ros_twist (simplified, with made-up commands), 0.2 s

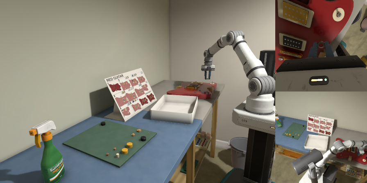R -307 -516 122, 0 0 -100, -64 77 0, 22. Base. Camera 1355 276 501, -66 -70 -26, -71 70 -5

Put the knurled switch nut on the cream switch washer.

twist: {linear: {x: 0.000, y: 0.000, z: 0.000}, angular: {x: 0.00, y: 0.00, z: 0.00}}
gripper: {position: 0.016}
cmd_vel: {linear: {x: -0.140, y: -0.002}, angular: {z: -0.03}}
